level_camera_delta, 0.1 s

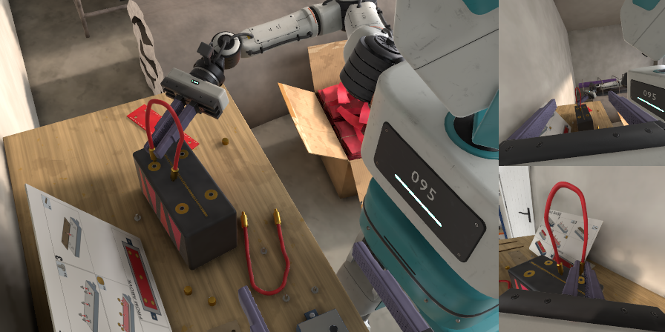R -178 782 694, -51 27 -82, -85 0 53, 12. L 64 532 283, -39 7 92, 92 -2 39, 128. Base. Camera 959, 0 77 64, 100 0 0

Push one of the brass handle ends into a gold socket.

R499501500500500500488 L500500500 B500500500
